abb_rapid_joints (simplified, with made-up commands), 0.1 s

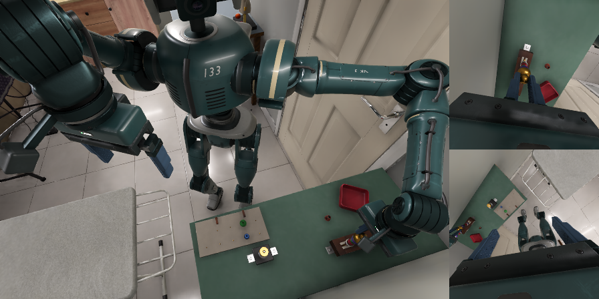R joints 136 4 -104 69 -43 98 -117, 416 25 1321, 0 0 -100, 0 -100 0, 110. L joints 57 97 -69 104 91 -78 130, 329 522 994, 0 0 -100, -84 -55 0, 17. Torso joints 474. Base. Camera 538 243 1609, -52 -22 -82, -29 96 -8
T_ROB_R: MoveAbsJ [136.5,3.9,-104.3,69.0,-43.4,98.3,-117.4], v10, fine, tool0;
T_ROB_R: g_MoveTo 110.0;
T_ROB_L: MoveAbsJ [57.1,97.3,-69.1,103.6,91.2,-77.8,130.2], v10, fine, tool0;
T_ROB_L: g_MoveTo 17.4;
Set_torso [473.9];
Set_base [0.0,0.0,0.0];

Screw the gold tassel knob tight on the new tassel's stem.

T_ROB_L: MoveAbsJ [56.1,97.1,-68.1,103.9,90.7,-78.2,101.3], v40, fine, tool0;
T_ROB_L: g_MoveTo 0.4;
